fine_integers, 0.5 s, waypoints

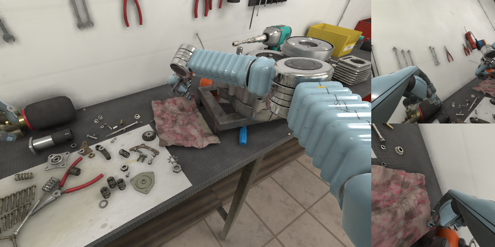R 737 -235 937, -8 -54 -84, 93 25 -26, 0, tips 18 74 126, 19 89 126, 7 69 67, -10 65 58, -22 62 51. L 512 225 1096, 37 -42 -83, -86 17 -47, 3, tips 17 -69 129, 16 -108 127, 7 -69 82, -10 -63 72, -20 -60 62. Head -19 41. Camera 126 -27 1357, 71 -24 -66, -32 -95 0
73736,-23511,93695,16157,22701,-7436,0,1763,7397,12594,1878,8910,12626,722,6889,6666,-957,6452,5760,-2199,6228,5060,51172,22457,109585,-17743,23757,-9063,292,1741,-6936,12881,1645,-10844,12719,666,-6912,8216,-970,-6308,7216,-2047,-6028,6226,-3249,7211

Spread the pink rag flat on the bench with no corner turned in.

74824,-22922,96123,15767,21785,-6472,0,1795,9156,11838,2281,7011,11857,723,6802,6648,-974,6461,5791,-2140,6225,5036,51162,22440,109592,-17743,23757,-9062,265,1651,-6916,12791,1615,-10777,12739,688,-6911,8193,-996,-6335,7210,-1969,-6023,6229,-3248,7211
